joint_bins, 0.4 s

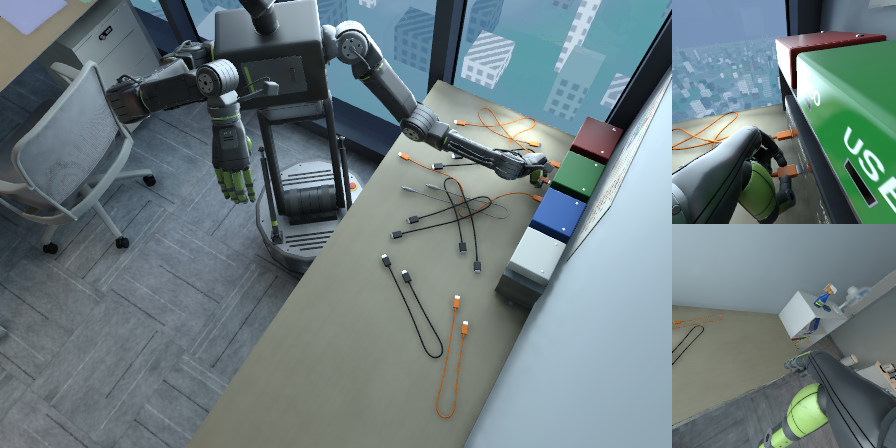R joints 123 19 -77 80 -96 101 -120, 501 -49 525, 0 0 -100, 100 0 0, 96, tips 15 -12 123, 21 106 124, 4 106 125, -13 107 122, -28 104 102. L joints 27 32 41 53 -39 -75 114, 334 773 24, 26 43 -86, 86 -52 1, 4, tips 16 -32 108, 18 -57 110, 7 -45 63, -10 -43 56, -22 -42 51. Torso joints 474. Base. Camera 1150 161 1526, -45 -3 -89, 10 99 -8

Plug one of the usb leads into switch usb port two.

128 127 128 127 128 128 128 255 128 128 128 128 128 128 128 128 128 128 128 128 128 128 128 133 131 126 118 126 132 132 0 128 128 128 128 128 128 128 128 128 128 128 128 128 128 128 128 128 128 128
